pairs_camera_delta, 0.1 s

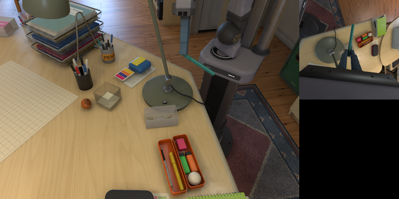R 123 -176 786, 1 92 39, -31 37 -88, 13. Camera 732, 0 -68 -73

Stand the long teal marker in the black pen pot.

position x=-8 y=-54 z=+16 rotation rx=+2.5 ry=-7.4 rz=-2.0 grip=-13
